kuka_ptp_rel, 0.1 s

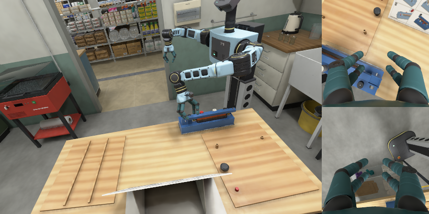R joints 86 86 -72 126 -82 102 70, 363 -340 237, 0 0 -100, -87 50 0, 30, tips 19 -23 131, 19 23 131, -19 24 131, -19 -24 131. L joints 102 39 -111 81 -99 101 48, 532 326 178, -7 50 -87, 99 15 0, 51, tips 18 34 131, 19 -34 131, -19 -34 131, -19 34 131. Torso joints 717. Base. Camera 851 947 770, -20 -78 -60, -93 35 -14

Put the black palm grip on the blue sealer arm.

R: GRIP(29.9)
L: PTP_REL {A1 -0.07, A2 2.91, A3 1.34, A4 -2.37, A5 1.99, A6 -0.64, A7 0.40}
L: GRIP(51.6)
